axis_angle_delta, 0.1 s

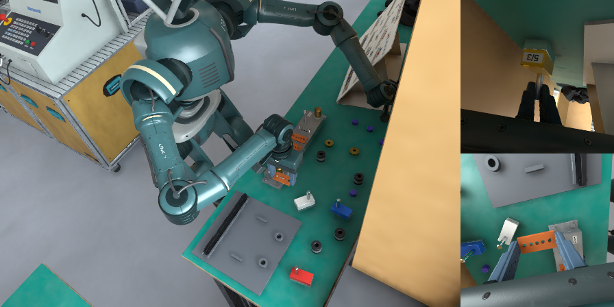R 386 -157 112, 0 0 -100, -100 7 0, 55. L 635 379 61, 39 79 -47, -90 44 0, 9. Base. Camera 669 -676 961, -43 48 -76, 86 49 -17

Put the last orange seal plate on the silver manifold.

right position: -1.0 6.3 0.0; rotation: 0.98 -0.16 0.12 0.1; gripper: 4.7
left position: 0.0 0.0 0.0; rotation: 0.13 -0.55 -0.83 0.1; gripper: 0.0
